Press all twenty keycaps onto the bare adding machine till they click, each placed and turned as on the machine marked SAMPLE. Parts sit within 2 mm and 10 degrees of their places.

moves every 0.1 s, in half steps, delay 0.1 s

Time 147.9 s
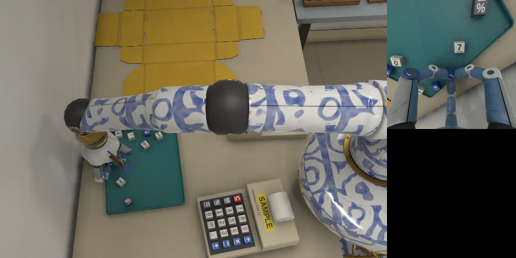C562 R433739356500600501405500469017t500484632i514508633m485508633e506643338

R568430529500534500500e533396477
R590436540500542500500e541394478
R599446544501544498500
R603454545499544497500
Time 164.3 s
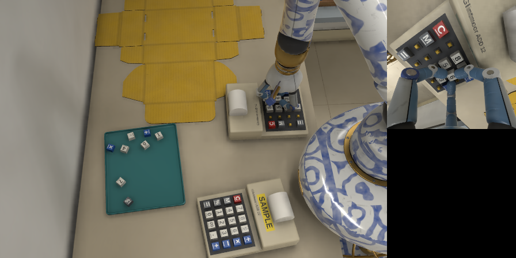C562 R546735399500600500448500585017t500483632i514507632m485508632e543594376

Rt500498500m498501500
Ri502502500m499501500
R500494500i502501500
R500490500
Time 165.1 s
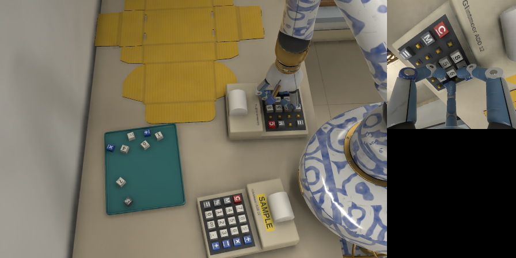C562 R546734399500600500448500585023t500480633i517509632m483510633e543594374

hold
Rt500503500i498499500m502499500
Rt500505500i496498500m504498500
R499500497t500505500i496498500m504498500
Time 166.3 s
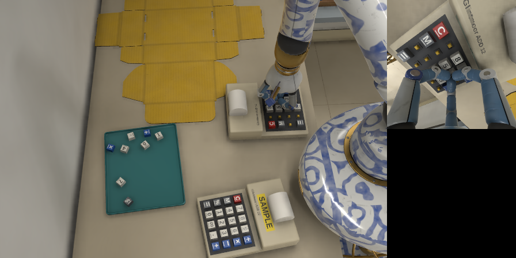C562 R546735399500600500448500585005t500489632i509505632m491505632e543594376

Rt500504498i496497497m504497497
Ri497498498m504498498
hold
Rt500502499
R500492500t500501500i498499499m502500499
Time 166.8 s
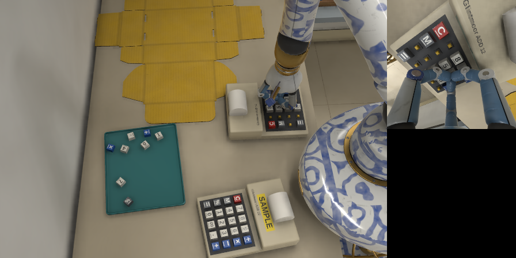C562 R546735399500600500448500585000t500491631i507504631m493503631e543594376

R500480500t500495501i504502501m496503501
R493460497500494500500t500490502i509506501m491506501
R484440496500488500500t500489502i510506502m489506502
R463430490500476500500
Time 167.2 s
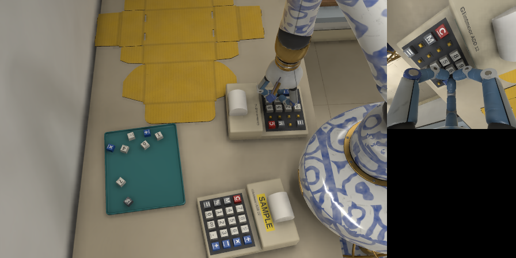C562 R545729399500600500445500584013t500484632i512507631m488507631e543592370

R436428483500464500500t500497500
R411442475500456500500m499501500
R395460471500454500500
R389478471501454498500
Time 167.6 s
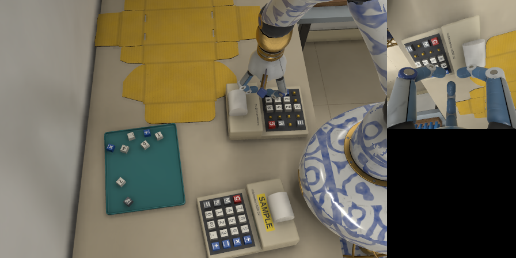C562 R530715395500600500425500566024t500480633i517510633m482510633e546585353

R387490470500454500500e462522466
R388500468500456500500e458528475
R388506468500456500500e457532485
R389512471499456502500e454536490
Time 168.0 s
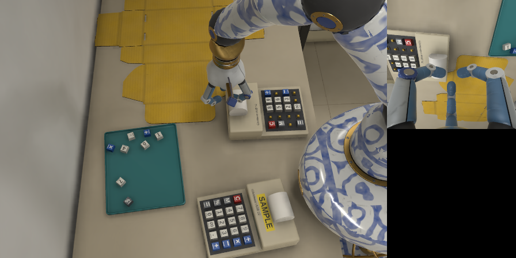C562 R505714389501600501407501537024t500480633i517510633m482510633e538589345

R387518470499454502500e454542492
R387522470499454502500e452548496
R389524471499454504500e451552498
R389526471499456504500
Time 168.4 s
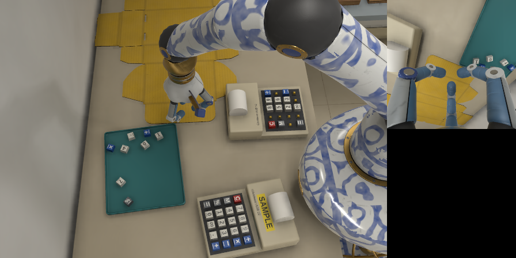C562 R481718382502600500400502504024t500480633i517510633m483510633e528599343

R391530472499456502500
R391534472501454503500
R391538472500454504500
R394540473499456504500
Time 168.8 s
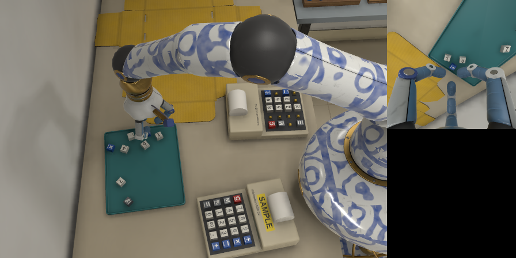C562 R457725376502600501405502470024t500480633i517510633m483510633e517613343

R398542475499456502500
R411540480499458504500
R431538483499464504500
R454530490499476504500
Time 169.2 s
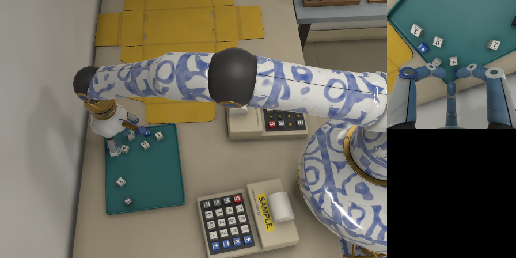C562 R437733370502600501419502442024t500480633i517510633m483510633e508635347

R474522496499486504500
R487514499
R496506500499498502500
hold
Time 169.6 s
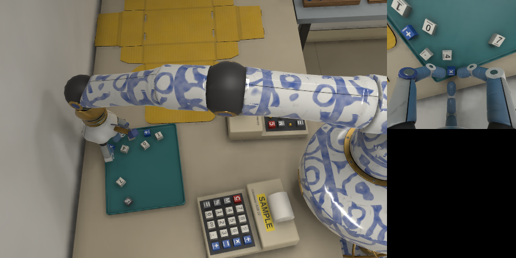C562 R432738369501600500425501434024t500480633i517510633m483510633e506647349

hold
R499506502
R499514504
R499518504
R499518502
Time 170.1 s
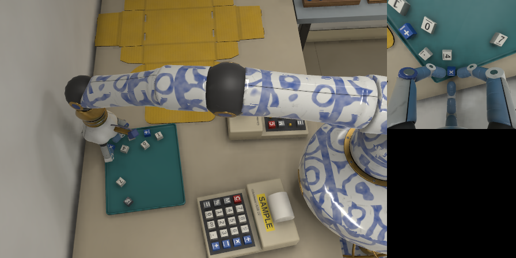C562 R432739370501600500425501434024t500480633i517510633m483510633e505649350

R500514500
R500512500
R500506500
hold
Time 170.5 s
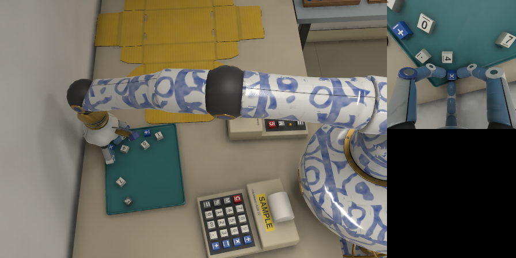C562 R432743370501600500425501434024t500480633i517510633m483510633e505651350

hold
Rt500506500i495497500m504498500
hold
Rm504498500
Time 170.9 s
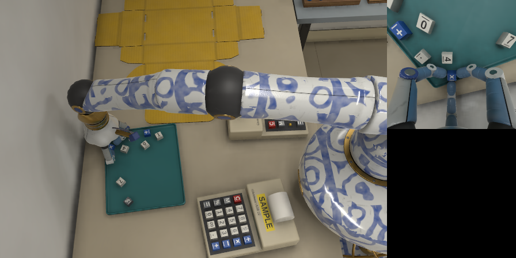C562 R432743370501600500425501434020t500482633i515509633m484509633e505652350

Rt500499500i500500499m504497500
Rt500501499i497498498m502499499
Rt500503497i494497496m504498497
R500494500i495497497m502499497
R500482500
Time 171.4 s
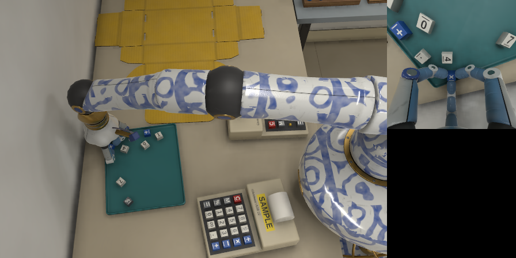C562 R432743370501600500425501434017t500483633i514509633m486508633e505651350

R506462500500506500500t500503498
R517442505500516500500
R537430510500532500500i495496497
R564428519501552498500m503498498e526388472
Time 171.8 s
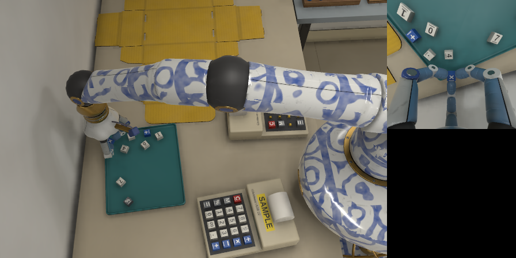C562 R434733370500600500419500441017t500484633i514509633m486508632e506643349

R582432526501564498500t500504498m504498498e535388471
R593442531498566499500i494495496e543398478
R598454530499566497500
R601460532499566497500
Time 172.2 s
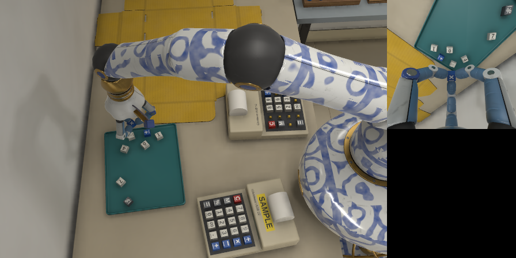C562 R452720376499600500401499483017t500484633i514508633m486508632e514618344

R603466532499566497500
R604474535500566496500
R604480535500566496500
R605484533499564497500
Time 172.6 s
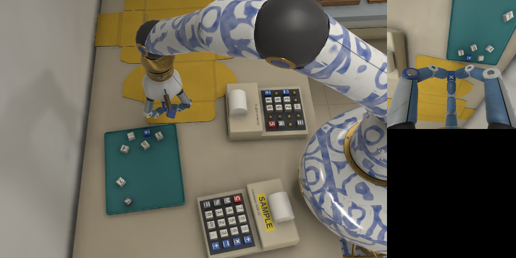C562 R474713383500600500405500532017t500483633i514508633m486508632e524602342

R607488534501566498500e536462495
R608492537501566496500e532470495
R608496537499566497500e527474502
R608500537499566497500e524478510
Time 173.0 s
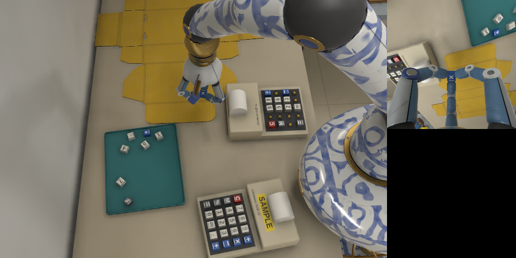C562 R497711390500600500431500572017t500483633i514508633m486508632e533593342

R608506537501566498500e520484514
R606514536501566498500
R604520535499566497500
R603528534499566497500
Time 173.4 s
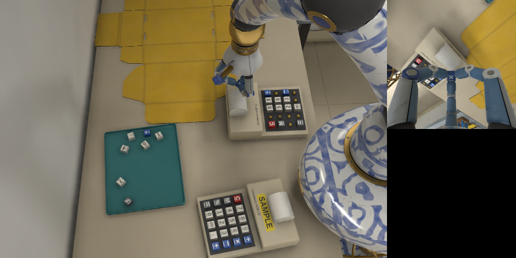C562 R521713398499600500474500597017t500483633i514508633m486508632e538589345

R595542531501564498500
R590558529501564498500
R570564524501560498500
R544562513501552498500
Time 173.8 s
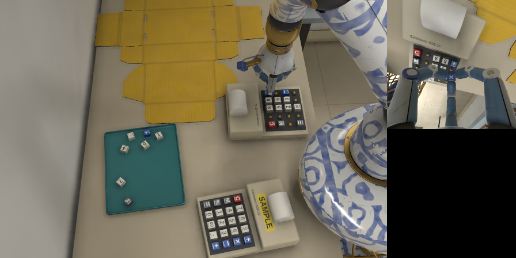C562 R541723404500600499523501597016t500484633i514508633m486508632e537592357

R524550505501538498500
R510532502500522500500
R502518501500512500500
hold
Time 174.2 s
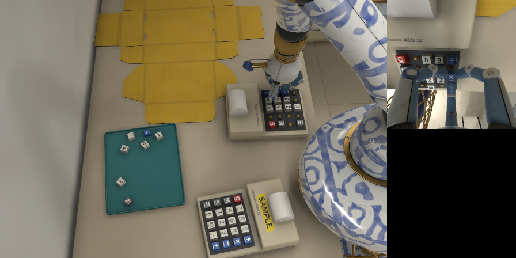C562 R546733405501600499547500589016t500484633i514508633m486508632e533599367

R500500500502500501500
Re497502497
hold
hold
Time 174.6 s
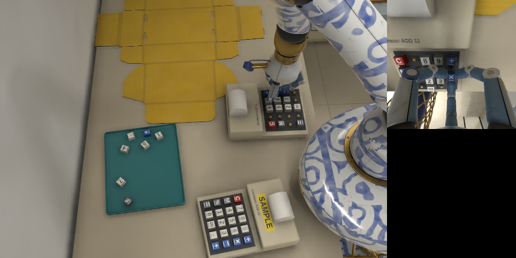C562 R546733406500600500547500588016t500484633i514508633m486508632e532599367

hold
R497502501
R495506502
R496508500
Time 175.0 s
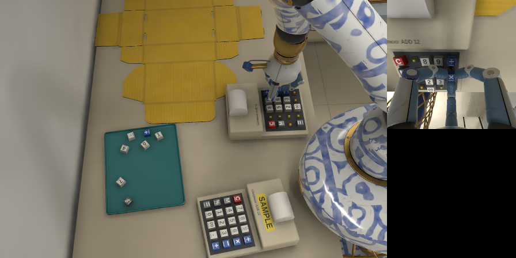C562 R545734406500600500547500588017t500484633i514508633m486508632e532600367

R498510499
R500508500
R500506500
hold
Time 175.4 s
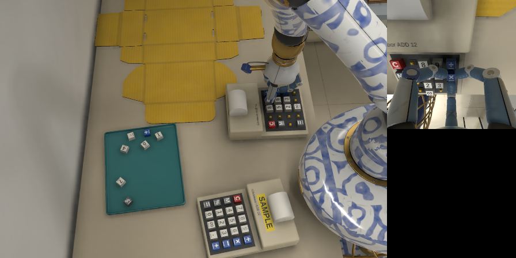C562 R545735406500600500547500588017t500484633i514508633m486508632e531601368

hold
R503500499
R504500500
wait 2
R500500500
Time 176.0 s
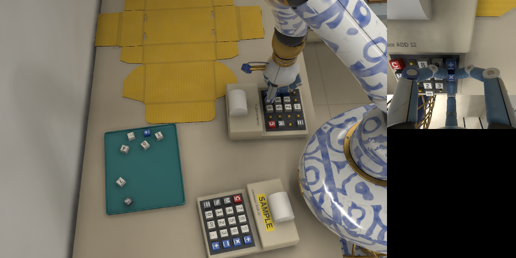C562 R545736406500600500547500588017t500483633i514508633m486508632e531601368

hold
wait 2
Rt500503498i497497498m502498499
Rt500501500i499499500m501500500
Rt500499500i501500500m499500500
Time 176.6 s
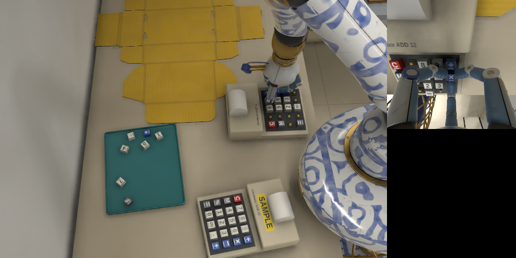C562 R545736406500600500547500588017t500483633i514508633m486508632e531601368

Rt500498500i502501500m498501500
Rt500497500
Ri502501500m498501500
Rt500497500
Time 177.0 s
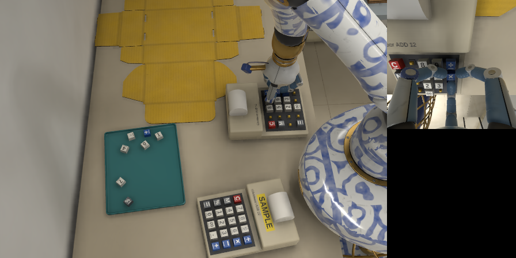C562 R545736406500600500547500588020t500482633i516509633m484509632e531601368

Rm499501500
R501496498
R503492499t500499501
R503490499500502500500
R503494499t500501500
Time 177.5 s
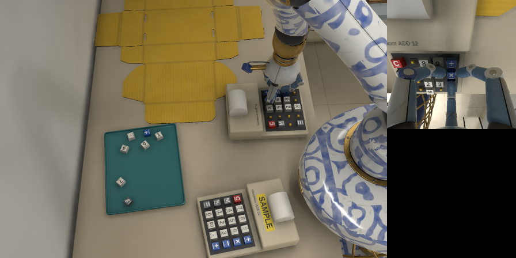C562 R545734406500600500547500588023t500479633i517509633m483509632e531601368

Ri500501499
hold
hold
Rt500505500i496497500m503498501
R499498502m504498501
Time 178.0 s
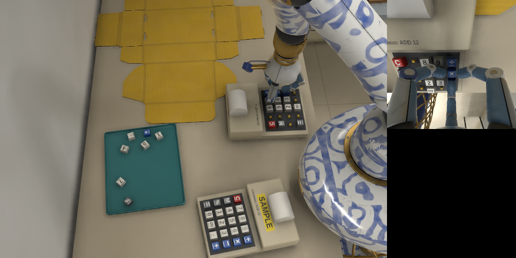C562 R545734405500600500548500588023t500480633i516510632m483509632e531600367

R499500502t500505500m504498500
Rt500504500i496498500m505497500
R500504500t500504500i496498500m505497500
R502508501t500504500i496498500
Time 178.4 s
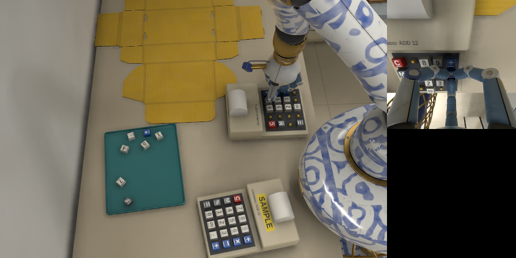C562 R545734406500600500548500588011t500487633i512507633m488507633e531600367

R502510501t500502499i497498498m503498498
R500508500t500502500i498499500m501499500
Rt500502499i498499498m503498498
R500500500t500503498i496498497m505497497
